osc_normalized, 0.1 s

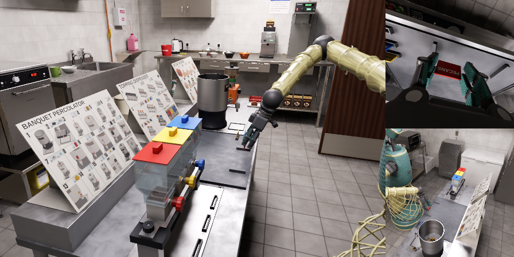R 617 -338 87, 37 -4 -93, 9 100 -1, 59. Base. Camera 642 829 614, 19 -91 -38, -98 -21 0

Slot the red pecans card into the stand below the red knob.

[0.028, 0.144, 0.000, 0.000, 0.000, 0.000, 0.14, 0.000, 0.000, 0.000]
